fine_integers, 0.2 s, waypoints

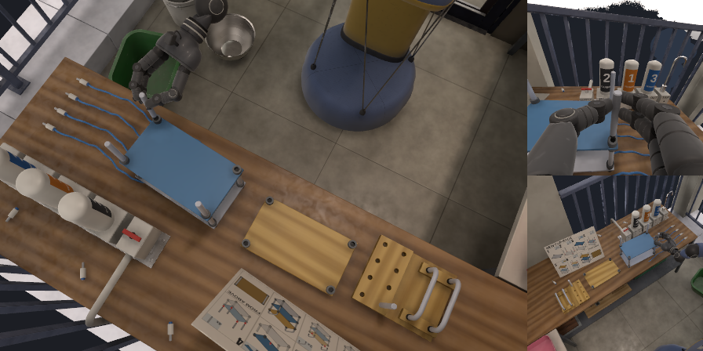R 888 -367 268, 94 -16 -29, -16 -99 2, 6, tips 0 -14 176, 15 15 177, -15 16 178. Base. Camera 1143 88 1112, -25 -14 -96, -48 88 0
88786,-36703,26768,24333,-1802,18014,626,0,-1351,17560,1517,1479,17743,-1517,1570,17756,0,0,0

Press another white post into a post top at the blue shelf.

88873,-36640,26258,24409,-1785,17896,0,0,1604,15910,1517,-861,16653,-1517,-972,16559,8,5,-1
